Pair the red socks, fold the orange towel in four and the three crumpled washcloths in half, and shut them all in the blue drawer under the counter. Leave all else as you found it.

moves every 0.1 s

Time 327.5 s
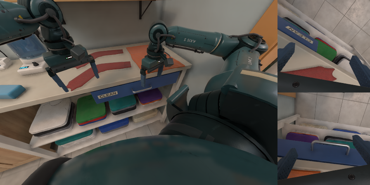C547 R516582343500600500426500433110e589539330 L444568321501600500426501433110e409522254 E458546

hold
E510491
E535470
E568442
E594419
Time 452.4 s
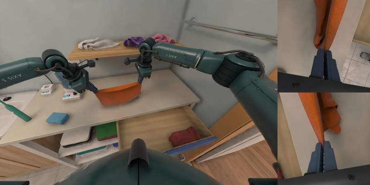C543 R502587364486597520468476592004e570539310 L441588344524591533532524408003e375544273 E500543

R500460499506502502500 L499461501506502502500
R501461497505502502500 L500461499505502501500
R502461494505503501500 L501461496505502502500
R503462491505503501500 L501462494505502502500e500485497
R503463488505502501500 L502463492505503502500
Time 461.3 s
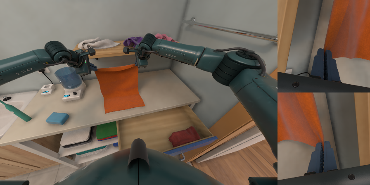C543 R497575392476572565482431570004e569539311 L435576376516568571519569430003e378544278 E500543

R501526510 L500526510
R500526509 L500526509e503506504
R500527507 L500526508
R501527505 L501527505
R502528501499500500500 L501528501499500500500
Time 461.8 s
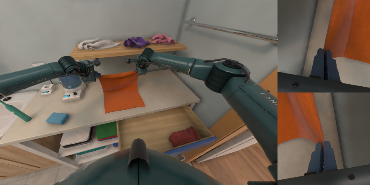C543 R497589396476572565482431570004e566546311 L436590380517568572519569430003e380549281 E500543

R502527498498500500500 L501528498498500500500
R502528494497500499500 L502527495497500499500
R502527492497500499500 L503527492496500499500
R503526488494500499500 L503526488494500498500
R504525485491500498500 L504525484491500498500
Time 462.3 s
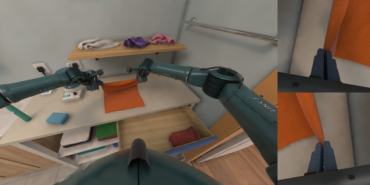C543 R498603392477577559481437575004e567552311 L437605375518573566520563425003e381553281 E500543

R505523481490500497500 L505522481490500497500
R506521478490500497500 L506521478490500497500
R507519476489500497500 L506520477489500497500
R507519476488500497500 L506519476488500498500
R506519476487500496500 L506519476487500497500e499499499
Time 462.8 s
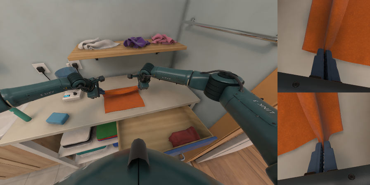C543 R501614380481588543478454586004e569555310 L440615364522584551523546414003e380555280 E500543

R506519477486500496500 L506519476486500496500e500498501
R506518476485500496500 L506518477485500496500e501502501
R506517477485500496500 L506517477484500496500e502504502
R505515479486500496500 L506515479486500496500e502503502
R505513482488500497500 L505513482489500497500
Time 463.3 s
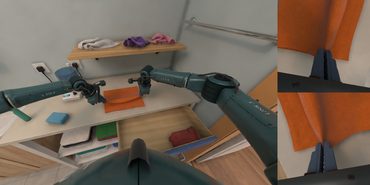C543 R504622368488597519475478594004e567558310 L443623352528592528526521406003e381556280 E500543

R504509486491500498500 L504509486491500498500
R503506490494500498500 L503506490493500499500
R501503495496500499500 L501503495
hold
R500500500
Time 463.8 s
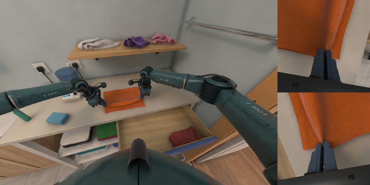C543 R505625365489599511475486596004e566559310 L444626349529593521526514404003e381557281 E500543

hold
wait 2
R501500499500500500540 L500500499500500499540
R501500498500500500540 L500500498500500500540
R501500497500500500540 L501500497500500500540
R501500497500500499540 L501500497500500500536
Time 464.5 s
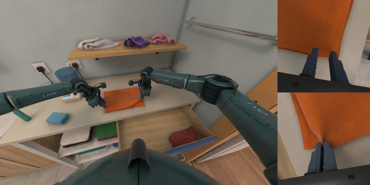C543 R505625364489599512475486596004e567559310 L444626348530593521526514404027e381557280 E500543

R501498497500500499540 L501499497
R501496497500500500540 L501496497
R504490498500500500540 L498489496
R507483499 L495483496
R509478500 L492478495
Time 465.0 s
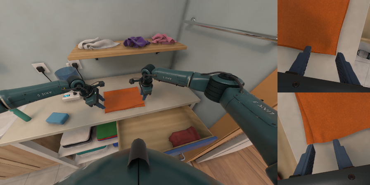C543 R508619363490599512475486596041e570557310 L443621346529593521526514404050e379555278 E500543

R510479501 L491479495
R506486501 L494486497
R503495500
hold
R500500500
R500500500500501500500 L500500500500501500500
